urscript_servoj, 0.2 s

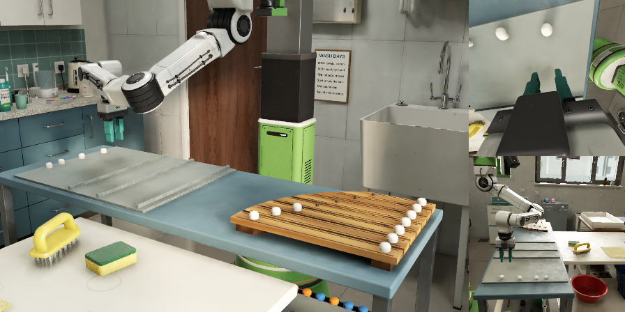R joints 8 61 90 107 -63 -98 -23, 491 -370 78, 0 1 -100, -100 1 0, 33. Torso joints 502. Base. Camera 1669 876 470, -81 -52 -27, -54 84 0
servoj([0.1364, 1.0719, 1.5770, 1.8650, -1.0947, -1.7119, -0.3947])
rq_move(165)
set_torso([0.502])
set_base([0.000, 0.000, 0.0000])

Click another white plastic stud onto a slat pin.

servoj([0.2853, 1.0789, 1.5195, 1.7153, -1.0894, -1.6853, -0.3824])
set_torso([0.501])
